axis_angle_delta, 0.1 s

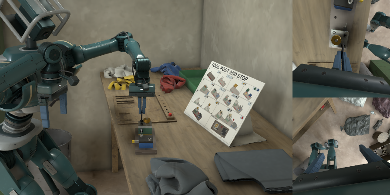R 289 -331 1059, 0 0 -100, 0 -100 0, 110. L 443 168 911, 0 -1 -100, -98 -20 1, 5. Base. Camera 857 -1369 1519, -24 92 -32, 97 25 0

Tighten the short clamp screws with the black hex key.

right position: 0.0 0.0 0.0
left position: -0.3 0.2 -0.2; rotation: 0.20 -0.01 0.98 2.7; gripper: 0.5
base: 0.0 0.0 0.0
